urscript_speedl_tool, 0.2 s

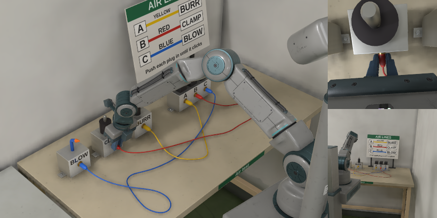R -173 1252 1501, -21 96 20, 70 0 71, 14. Base. Camera 2147, 0 59 81, 100 0 0

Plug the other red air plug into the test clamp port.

speedl(in_tool([0.000, 0.000, 0.000, -0.01, -0.04, -0.01]), a=5)
rq_move(181)
set_base([0.000, 0.000, 0.00])
